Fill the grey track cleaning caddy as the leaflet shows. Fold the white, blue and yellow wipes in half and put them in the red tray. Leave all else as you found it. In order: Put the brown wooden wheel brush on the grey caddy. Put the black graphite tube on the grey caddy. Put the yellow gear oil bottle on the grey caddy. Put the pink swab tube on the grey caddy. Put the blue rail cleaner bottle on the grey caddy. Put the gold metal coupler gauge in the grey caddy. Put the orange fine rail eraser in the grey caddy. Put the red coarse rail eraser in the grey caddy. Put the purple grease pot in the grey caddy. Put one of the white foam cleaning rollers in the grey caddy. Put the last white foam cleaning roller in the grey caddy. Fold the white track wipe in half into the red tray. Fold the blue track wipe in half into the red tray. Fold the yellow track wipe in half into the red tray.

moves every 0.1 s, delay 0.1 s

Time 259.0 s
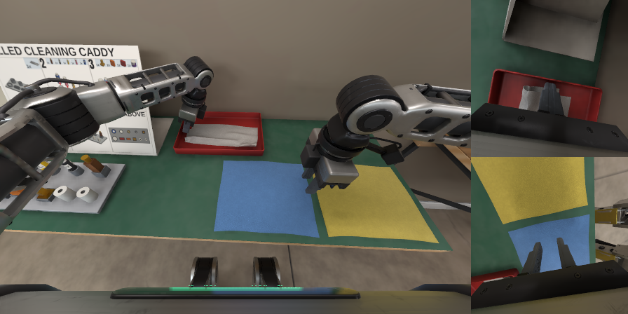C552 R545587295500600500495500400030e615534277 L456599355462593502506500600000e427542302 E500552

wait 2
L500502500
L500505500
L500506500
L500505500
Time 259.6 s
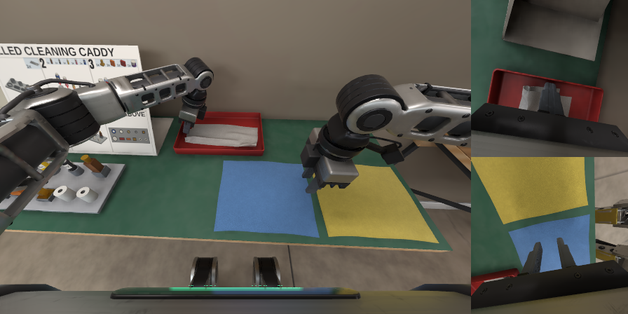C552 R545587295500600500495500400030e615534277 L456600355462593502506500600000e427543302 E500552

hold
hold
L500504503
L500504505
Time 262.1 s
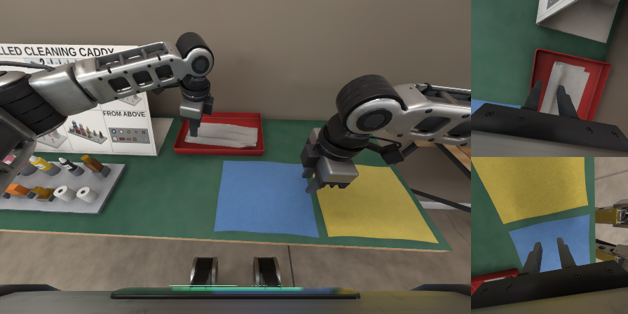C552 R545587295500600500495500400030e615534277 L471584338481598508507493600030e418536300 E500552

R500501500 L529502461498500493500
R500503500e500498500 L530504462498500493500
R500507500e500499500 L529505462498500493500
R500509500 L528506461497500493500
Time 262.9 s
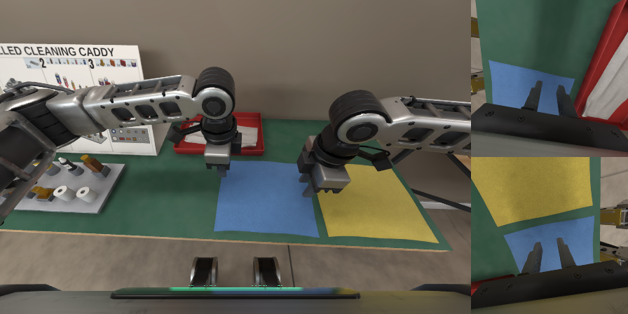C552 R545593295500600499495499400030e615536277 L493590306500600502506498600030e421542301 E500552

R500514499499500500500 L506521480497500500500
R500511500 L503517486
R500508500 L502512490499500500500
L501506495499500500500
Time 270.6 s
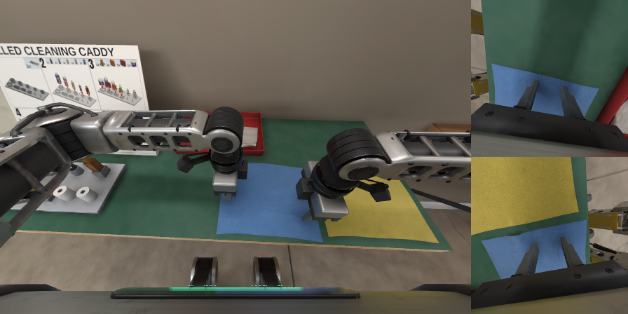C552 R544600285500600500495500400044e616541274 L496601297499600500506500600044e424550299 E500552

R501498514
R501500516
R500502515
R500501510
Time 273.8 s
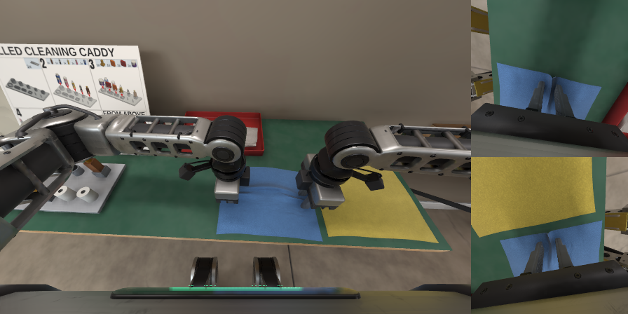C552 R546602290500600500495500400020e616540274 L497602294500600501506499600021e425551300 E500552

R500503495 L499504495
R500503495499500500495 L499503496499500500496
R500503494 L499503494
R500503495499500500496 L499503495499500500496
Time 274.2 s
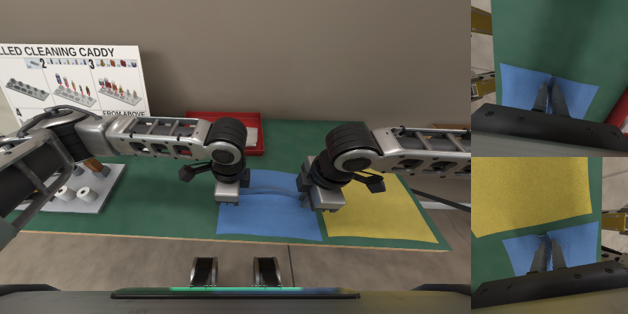C552 R546602289500600500495500400011e616540274 L497602293500600500506500600010e426551299 E500552

R500503493 L499503493
R500503493499500500497 L499502493499500501497
R500502493
hold
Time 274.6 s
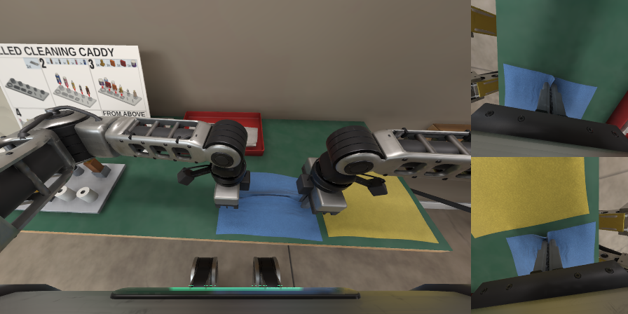C552 R546602288500600501495501400002e616541273 L497602291500600500506500600002e426551299 E500552

L499502498499500500500
hold
hold
R500497498 L499497498
R500490499 L499490498
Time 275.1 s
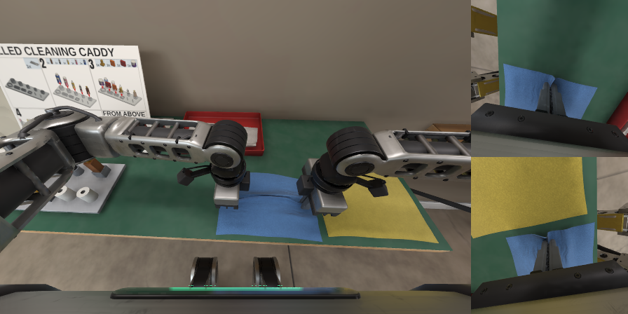C552 R546602287500600500495500400002e616541273 L497602291500600500506500600002e426551299 E500552

R500483501 L500483500
R500479503 L500478501501500500500
R500474504 L500474502
R500470505501500500500 L500470503501500500500
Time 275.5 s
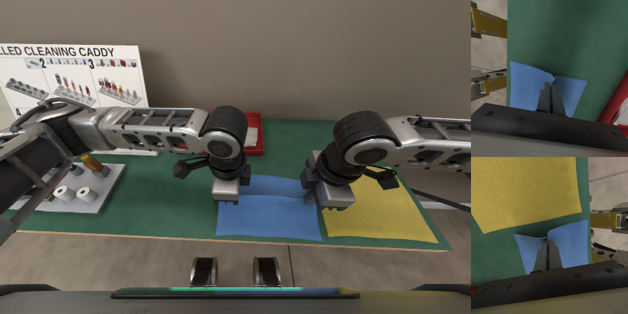C552 R546594288500600500495500400002e616538274 L497594291500600500506500600002e426548300 E500552

R499466506502500500500 L499467505502500500500e500468507
R498464507503500500500e497480506 L498464507503500500500e499464506
R494465512505500500500 L494465512505500500500e495467502
R491468518506500500500 L491468517506500500500
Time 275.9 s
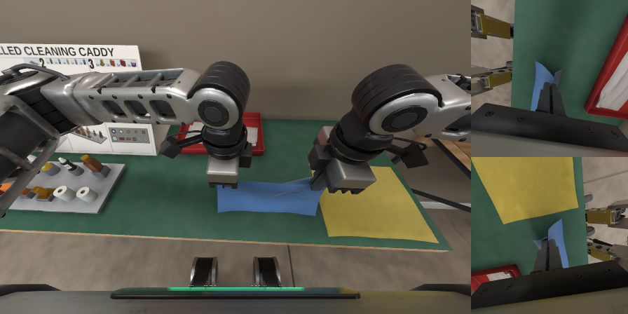C552 R545579291500600504495504400002e616531275 L496579293500600504506496600002e426537303 E500552

R486474524507500500500 L486474524508500499500
R483480529509500499500e491495511 L483480529509500499500e479475493
R480485532510500499500 L480484532509500500500
R479488532509500499500 L479488533509500500500
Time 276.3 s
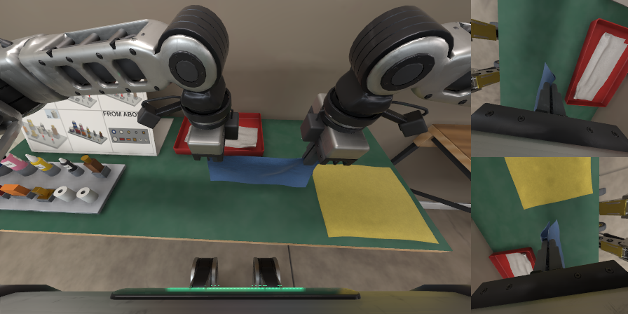C552 R539568302500599515495515401002e611524282 L490568304501599516506484599002e420525301 E500552

R477492534511500499500 L478492534511500499500
R477497535513500500500 L478496534513500499500
R477498534513500500500 L478498534513500500500
R478499533512500499500 L477499534511500500500
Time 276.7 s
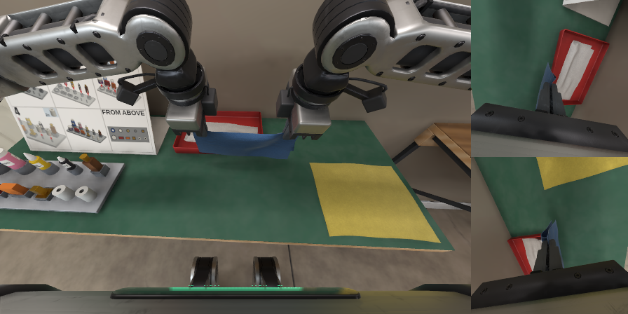C552 R529565316501595531495531405002e601522291 L481565319502595532506468595002e410523297 E500552

R478500534511500499500 L477500534511500499500
R478500535511500500500 L478500535511500499500
R481500536510500500500 L482501536510500500500
R485501537509500500500 L486501537509500500500
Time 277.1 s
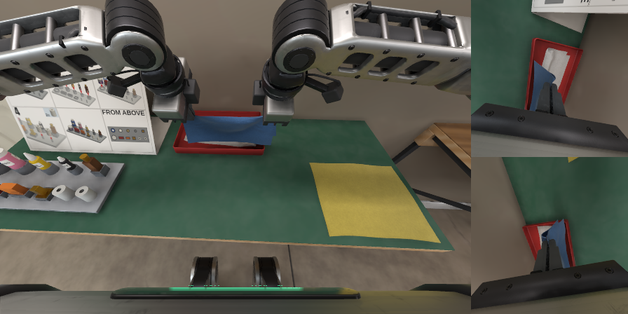C552 R520565331503589546495546411002e591522297 L471564334503589546506454589002e401525291 E500552

R489503538507500500500 L489502538507500499500
R493504538506499500500e489501505 L492503539506500499500
R495505538505499500500 L495505538505500500500
R496505537505500500500 L497505537505500500500
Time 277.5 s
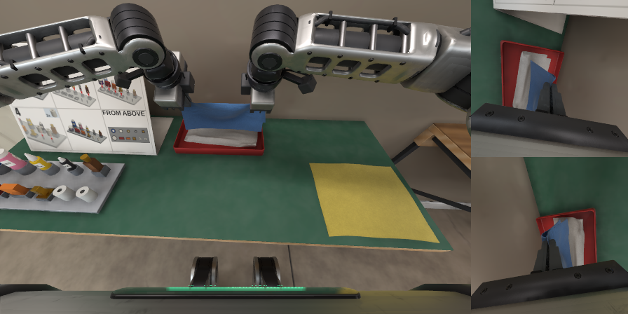C552 R516567347503584554496554416002e585524300 L467566350503584554505446584002e400528290 E500552

R497505534505500500500 L498504534505500500500
R498504531504500500500 L498503530504500500500
R498503526503500500500 L498502526504500500500
R498502521503500500500 L498502522503500499500
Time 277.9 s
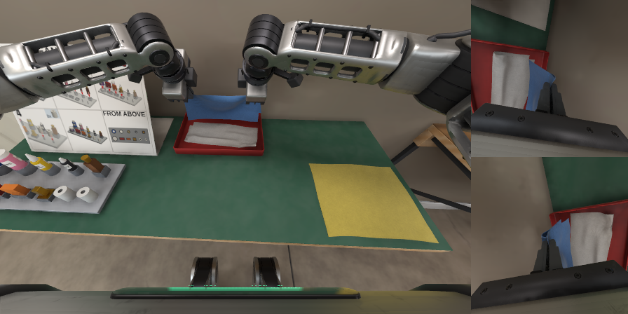C552 R514569362503581559496559419002e580526302 L466568364503581559505441580002e403530293 E500552

R498501516503500500500 L499502516502500499500
R500501512 L499501512502500500500
R500501507501500500500 L499501507
hold
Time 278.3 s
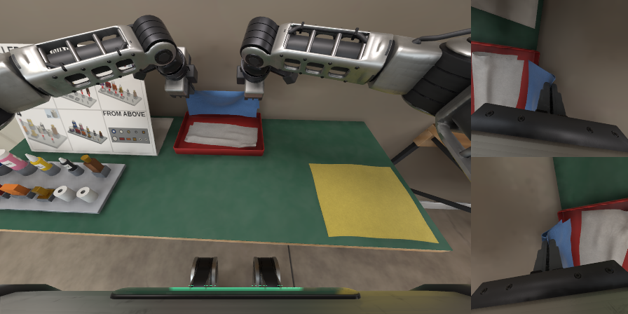C552 R514569368503579561496561421002e577527303 L465569371503579562505438578002e405531294 E500552

hold
hold
hold
hold
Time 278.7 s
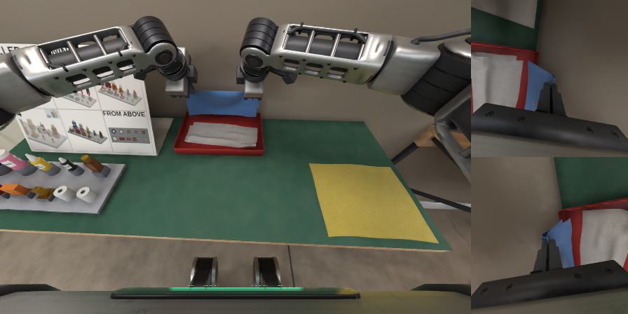C552 R514570368503579561496561421002e577527303 L465569371503579562505438578002e405531294 E500552

hold
hold
hold
hold
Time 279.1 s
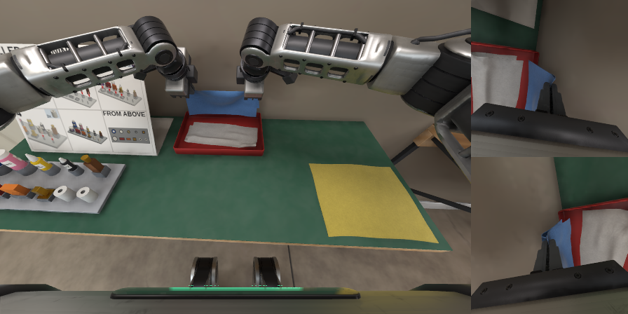C552 R514570368503579561496561421002e577527303 L465569371503579562505438578002e405531294 E500552

hold
R500504503 L501504502
R500509505501500500500 L501509505501500500500
R500514507 L501513507
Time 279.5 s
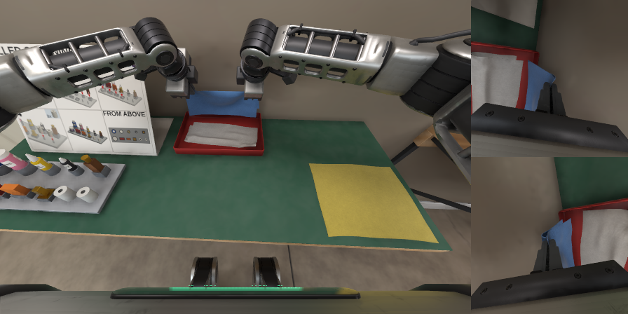C552 R514571369503579561496561421002e577527303 L465570372503579562505438578002e406531295 E500552

R500516506502500500500 L500515507502500500500
R500517502 L500518502
R500518497e500506500 L499519497
R500517490499500500500e503504499 L499516490499500500500
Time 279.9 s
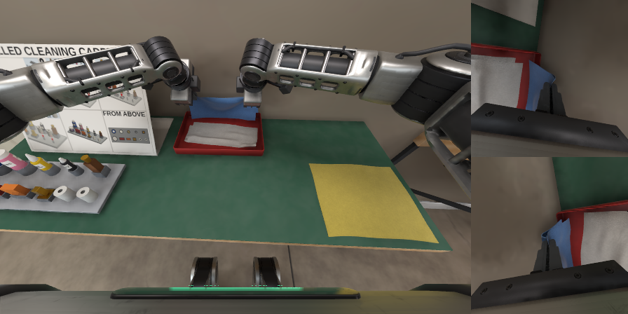C552 R514579370503578563496563422002e576531303 L465578373503577563505437577002e406536294 E500552

R500514485498500500500 L499514485498500500500
R499512482497500500500 L499512482497500500500
R499511482497500500500 L499512481497500500500
R499512482497500500500 L499512482497500500500
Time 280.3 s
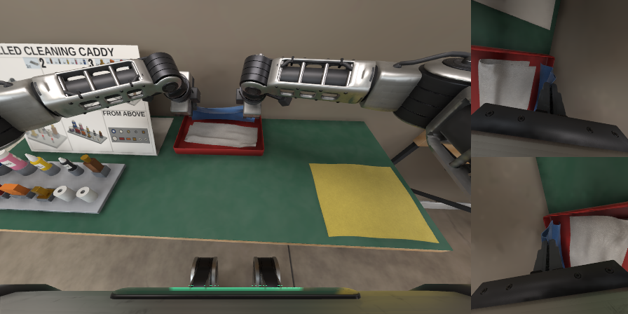C552 R513583364503580560496561421002e577532303 L465583367503579561505439579002e404537293 E500552

R499512482 L499511482
R499511481498500500500 L499511482498500500500
R499511481 L498511481498500500500
R499511482498500500500 L499511482498500500500
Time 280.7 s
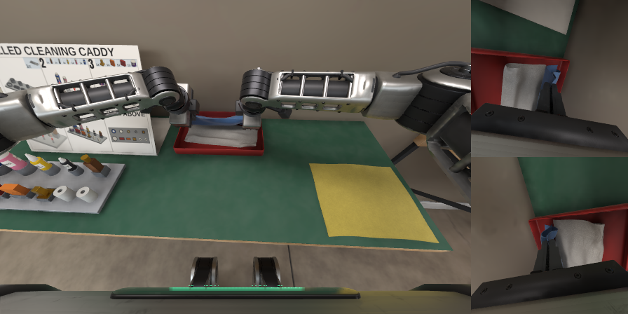C552 R513588356503581558496558419002e579535302 L465588359503581558505442581002e401539290 E500552

R499511482497500500500 L499511482498499500500
R499511482 L499512482497500500500
R499511482498500500500 L499511482497500500500
R500510485498500500500 L499510485
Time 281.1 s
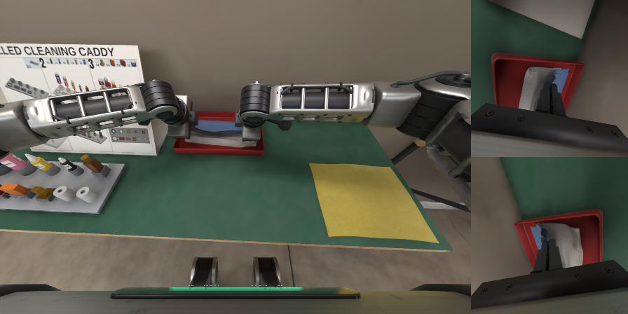C552 R512593348503583556496556417002e580538301 L464593351503583555505444583002e398541288 E500552

R500509487498500500500 L499509487498500501500e496500497
R499508490498500500500 L499508490e497499498
R499507492 L500506493499500500500
R499504496499500500500 L500504496
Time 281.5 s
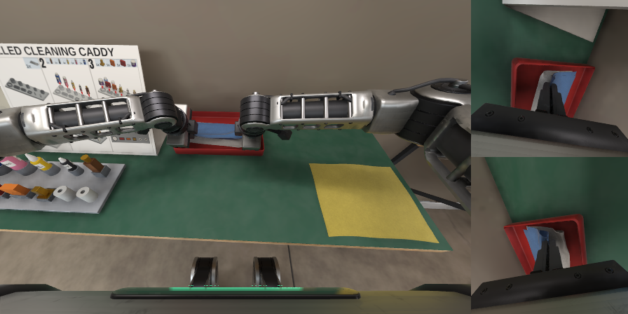C552 R512597343503585553496553415002e581540301 L464596346503584554505446584002e397542287 E500552

R500501499
hold
L500500500
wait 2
R500498500 L500499499
R500497499500500500510 L500497499500500500510
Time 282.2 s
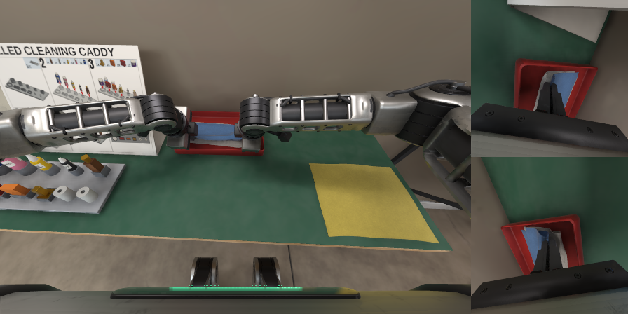C552 R512597343503585553496553415002e581540300 L464597345503585553505447584002e397542286 E500552

R500497498 L500497499
R500498497e502496500 L500497498
R500497495e502496500 L500497495
R500496492e502496500 L499495492
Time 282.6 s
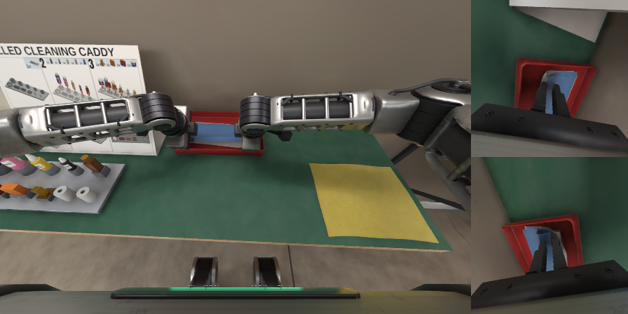C552 R512596342503585553496553415012e581540300 L464596345503585553505447585012e396542286 E500552

R499493489499500500500 L499493489499500500500
R499489487497500500500 L500489487497500500500
R499484483495500501500 L499485483494500500500
R499482480492500501500 L499482480492500501500
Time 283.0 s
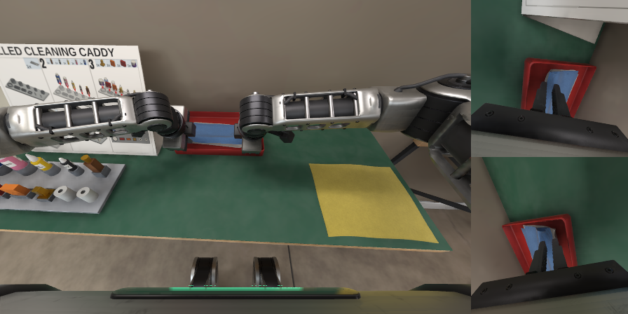C552 R512593337503586551496551414012e582538301 L463593340503586552505448585012e395541285 E500552

R499482480490500500500 L499481479490500501500
R499483481488500500500 L500483481488500501500
R499486483488500501500 L499486483488500500500
R499490486489500501500 L500490486489500500500
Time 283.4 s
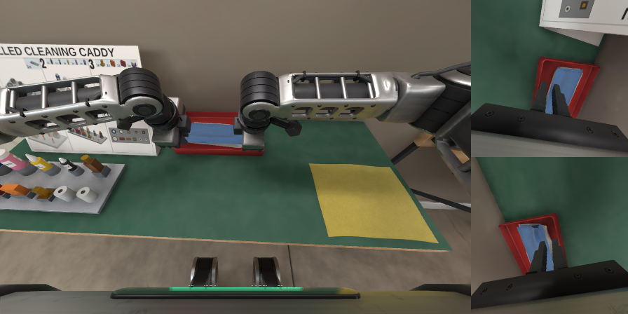C552 R512586329502592539495539408012e582534301 L463585332502592539505461592012e394536285 E500552

R500495492493500500500 L499495492
L500499498
hold
hold
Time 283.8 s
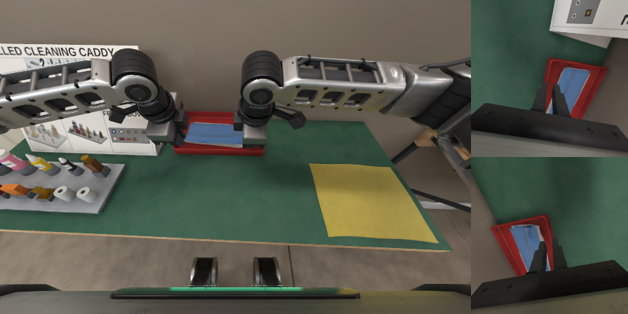C552 R511583325501596529495529404012e582533301 L463583328502595530505470595012e394534286 E500552

hold
L500500500
B499500495
B499500482
B500500464
R501500500 L502500500 B500500449
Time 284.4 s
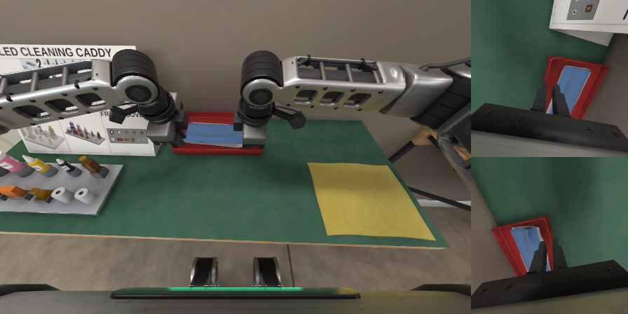C552 R511583325501596529495529404012e582533301 L463583328502595530505470595012e395534286 E500552

L502500501 B500500438
R501500499 B500500434
B500500435
B500500441
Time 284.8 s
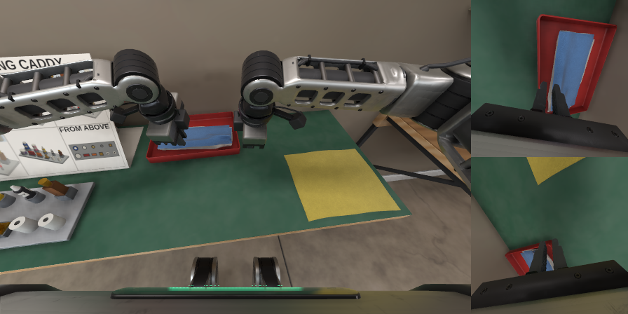C552 R512583325501596529495529404012e582533301 L463583328502595530506470595012e395534286 E500552

B500500452
B500500468
R499500500 L499500500 B500500486
R498500500 L498500499
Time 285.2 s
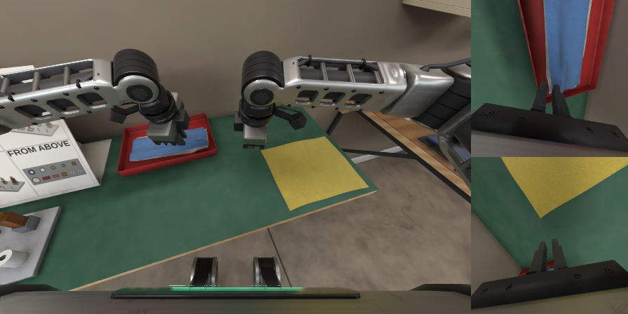C552 R512583325501596529495529404012e582533301 L463583328502595530505470595012e395534286 E500552

hold
L500500500499500500500
hold
hold
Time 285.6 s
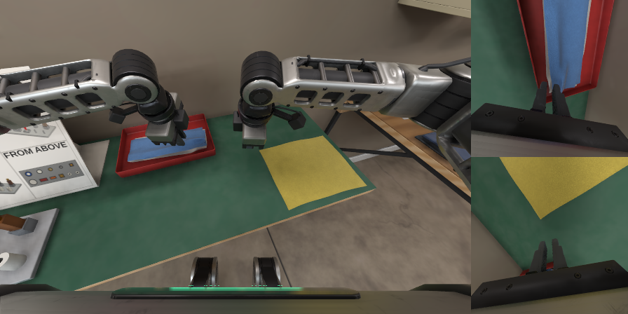C552 R511583325501596529495529404012e582533301 L463583328502596529505471595012e394534286 E500552

hold
R507500500499499500532 L507500499499499500532
R515501500498497500500 L516501498498497500500
R523501500497496500500 L524501496497496500500
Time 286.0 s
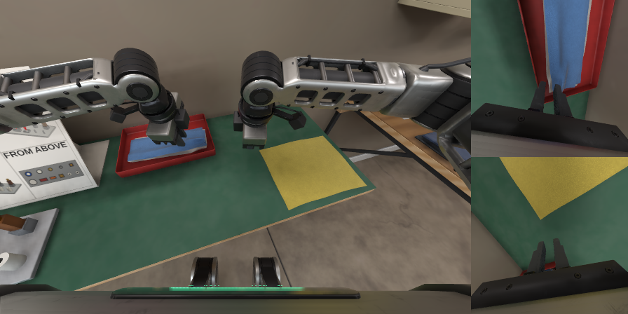C552 R512583325501596528496528404033e583533301 L464583328502596529505471596032e396534287 E500552

R528502500497495500500 L528502495497495499500
R534502500496494499500 L535502494496493499500
R539502500495493499500 L541502494495492500500
R543502501495493499500 L544502493495492500500
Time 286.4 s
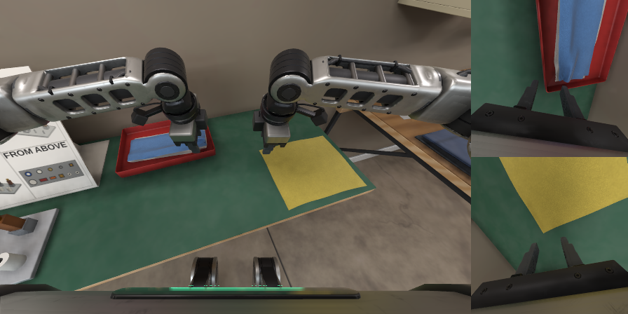C552 R524584325500597524503524403044e594533295 L476583326500597524497476597044e406536294 E500552

R545502500495492499500 L545502493495492499500
R545502500495492499500 L546502493494492499500
R545502500495492499500 L547502492494492499500e545501512
R546502500494491499500 L546503491494490499500e546500509
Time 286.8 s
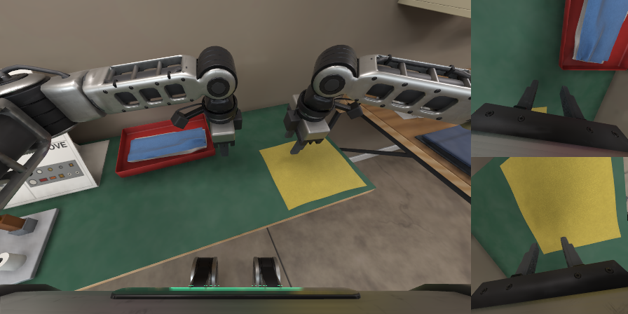C552 R545585325498599515516516402044e611533281 L498584322498599514484486598044e430537304 E500552

R546503500494491499500 L545505491493489499500
R544508500494493499500 L544510490494493499500
R542512500494495499500 L543514489496498498500
R537518500496497499500 L538519488497500498500
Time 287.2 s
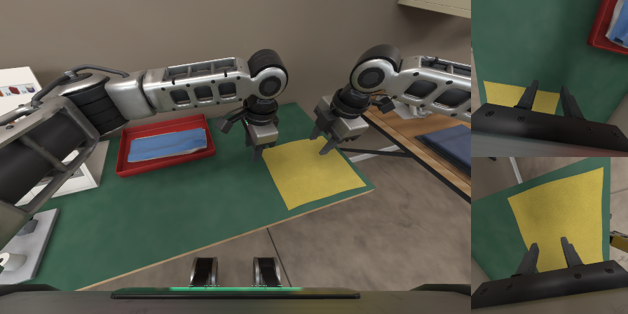C552 R562586325498600508526508404044e618533273 L515587319498600506472494596044e445539305 E500552

R532522501497499499500 L532521488497500499500
R525522501497500499500 L526520488498500499500
R520519500497500499500 L521517490498500499500
R515515500498500499500 L516513493498500499500
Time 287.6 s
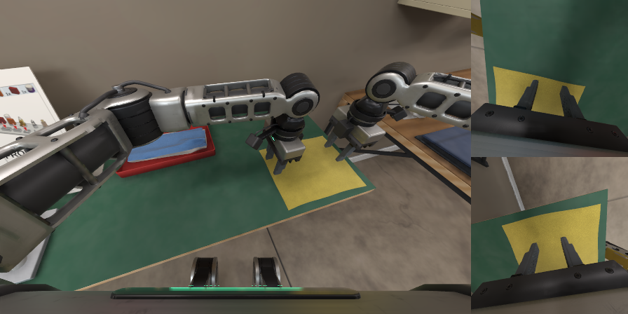C552 R576595325499600502529502404044e621535267 L529595314499600501472499596044e458544303 E500552

R511511500499500499500e500499500 L512509495
R506505500 L506505497
hold
L500500500
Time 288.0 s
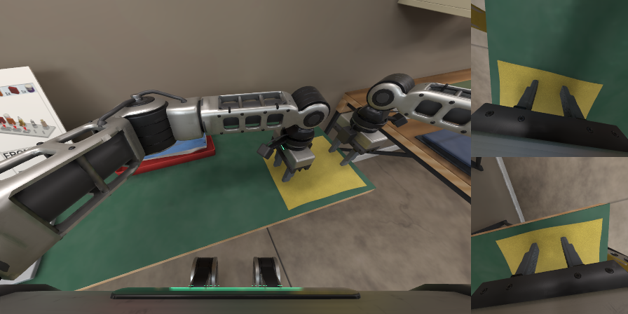C552 R581600325500600499529499404044e622535266 L534599311500600499472501596044e463546301 E500552

R499500500
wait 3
R499500501
hold
hold
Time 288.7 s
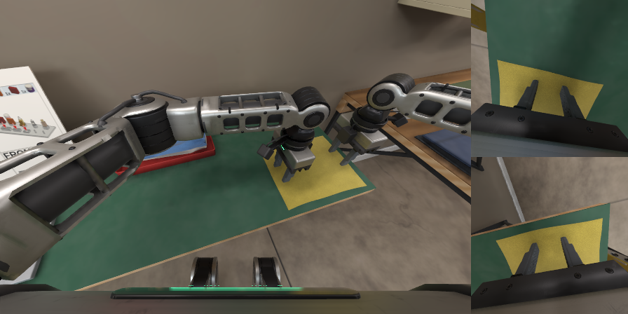C552 R581600325500600500529500404044e622535267 L534599311500600500472500596044e463546301 E500552

hold
R500504500 L500504501
R500508500 L499508502
R500509500 L500508501
R500506500 L500506500
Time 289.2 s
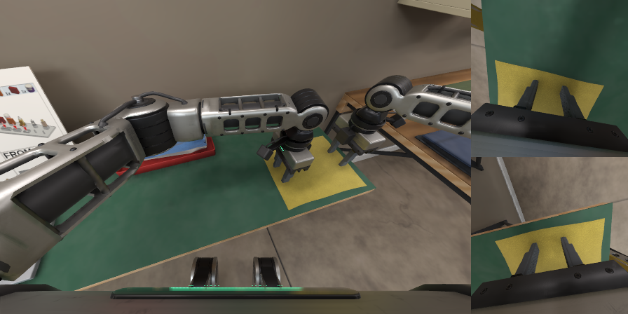C552 R581601325500600500529500404044e621535267 L534601312500600500472500596044e463547301 E500552

R500503500
R500503500499500500500
hold
hold
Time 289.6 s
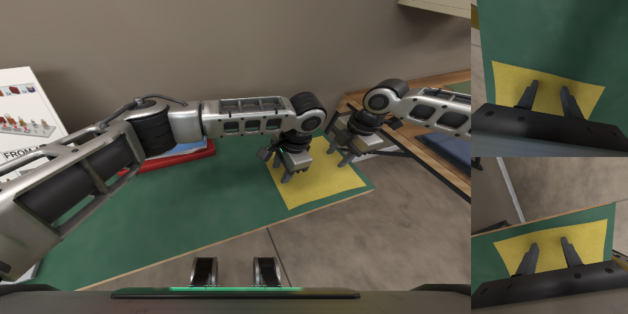C552 R581602326500600500529499404044e621536267 L534602312500600500472500596044e463547301 E500552

R500503499500500500495 L501503499499500500495
R501503498500500500491 L501502498499500500491
R501503497 L501502496
R501503497499500500494 L501503496499500499494
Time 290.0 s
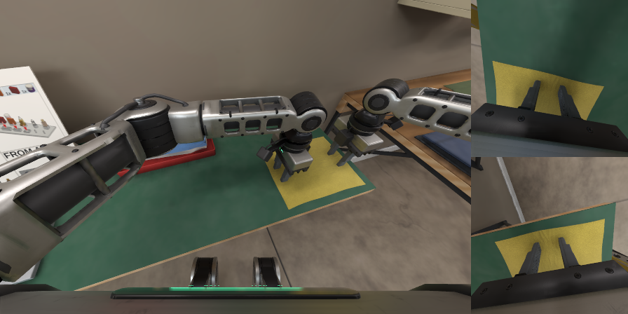C552 R581602325500600500529500404036e621536267 L534602312500600500471500596036e463547301 E500552

R502503496 L501503495
R502503496499500500496 L501503495499500500495
R502503495 L501503495
R502503496 L501503495
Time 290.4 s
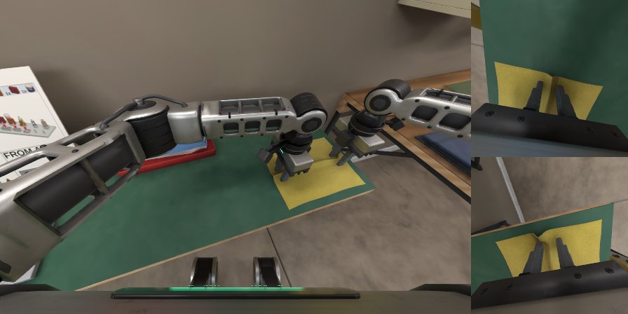C552 R581602325500600500529500404026e622536266 L535602311501600500471500596026e463548301 E500552

hold
hold
R501503497
hold
R502503497499500500494 L501502497499501500495
